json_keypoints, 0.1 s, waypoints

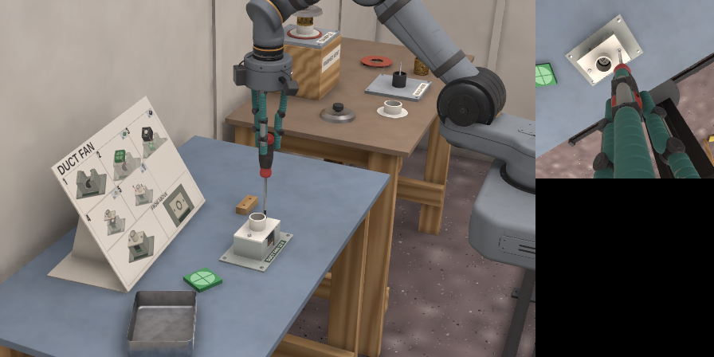R 639 -81 1066, 0 0 -100, 15 -99 0, 31. Base. Camera 2 1384 1792, 35 -82 -45, -91 -40 2
{"arm": {"points": [638.2, -80.7, 1185.7, 634.8, -56.0, 1065.6, 642.6, -106.5, 1065.8]}, "base": [0.0, 0.0, 0.000]}

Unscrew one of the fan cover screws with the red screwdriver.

{"arm": {"points": [640.8, -80.6, 1186.2, 648.6, -73.5, 1066.2, 634.4, -87.8, 1066.1]}, "base": [0.0, 1.0, 0.000]}
